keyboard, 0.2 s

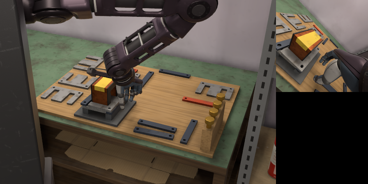R -30 620 987, 0 100 -2, 33 2 94, 39, tips 12 13 104, 20 66 105, 5 65 105, -8 34 55, -18 33 50. Base. Camera 700, 1 51 86, 100 -1 0

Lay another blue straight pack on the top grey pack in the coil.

> d4 s2 k4 q10 j1 x7 thumb 0 2 0 index 0 -3 0 middle 0 -3 0
